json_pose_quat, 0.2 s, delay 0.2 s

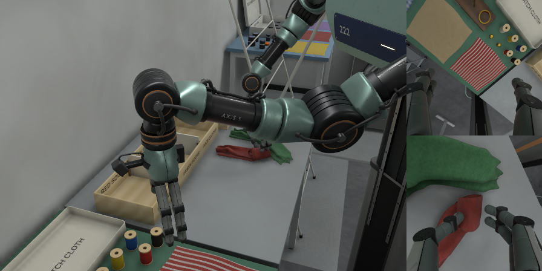R 128 -432 48, -5 33 -94, -12 93 33, 35, tips 0 -27 146, 12 26 147, -12 26 147. L 613 96 313, 0 0 -100, 0 -100 0, 126, tips 0 75 145, 12 -74 147, -12 -74 147. Base. Camera 733 662 800, -29 -82 -50, -94 34 -1
{"right": {"position": [0.128, -0.432, 0.048], "rotation": [0.016, 0.063, -0.983, -0.169], "gripper": 0.035, "thumb": [0.000, -0.027, 0.146], "index": [0.012, 0.026, 0.147], "middle": [-0.012, 0.026, 0.147]}, "left": {"position": [0.613, 0.096, 0.313], "rotation": [0.001, -1.000, 0.000, 0.001], "gripper": 0.126, "thumb": [0.000, 0.075, 0.145], "index": [0.012, -0.074, 0.147], "middle": [-0.012, -0.074, 0.147]}, "base": [0.000, 0.000, 0.000]}

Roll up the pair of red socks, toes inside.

{"right": {"position": [0.130, -0.424, 0.042], "rotation": [0.001, 0.040, -0.998, -0.046], "gripper": 0.044, "thumb": [0.000, -0.032, 0.146], "index": [0.012, 0.030, 0.147], "middle": [-0.012, 0.030, 0.147]}}
